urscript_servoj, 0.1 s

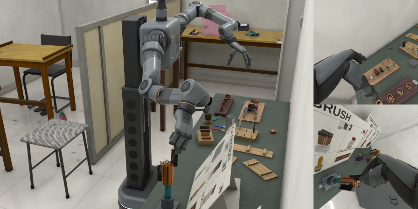R joints 8 54 30 68 1 -85 21, 333 -825 255, -42 -16 -89, 37 -93 -1, 0, tips 24 40 123, 24 55 122, 6 44 75, -13 40 67. L joints 60 100 -63 126 -99 43 -137, 472 192 284, -3 -16 -99, -98 18 0, 96, tips 17 13 122, 29 -106 123, 6 -107 125, -18 -107 121. Torso joints 720. Base. Camera 583 -1857 885, -27 88 -39, 96 29 -1
servoj([0.1466, 0.9451, 0.5185, 1.1807, 0.0165, -1.4761, 0.3720]) # right
rq_move(255) # right
set_thumb([0.024, 0.040, 0.123]) # right
set_index([0.024, 0.055, 0.122]) # right
set_middle([0.006, 0.044, 0.075]) # right
set_ring([-0.013, 0.040, 0.067]) # right
servoj([1.0443, 1.7509, -1.1046, 2.2067, -1.7285, 0.7445, -2.3908]) # left
rq_move(0) # left
set_thumb([0.017, 0.013, 0.122]) # left
set_index([0.029, -0.106, 0.123]) # left
set_middle([0.006, -0.107, 0.125]) # left
set_ring([-0.018, -0.107, 0.121]) # left
set_torso([0.720])
set_base([0.000, 0.000, 0.0000])

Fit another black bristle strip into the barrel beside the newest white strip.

servoj([0.0761, 0.9158, 0.5596, 1.2603, 0.0611, -1.4239, 0.2853]) # right
set_thumb([0.025, 0.047, 0.121]) # right
set_index([0.024, 0.050, 0.120]) # right
set_ring([-0.013, 0.041, 0.067]) # right
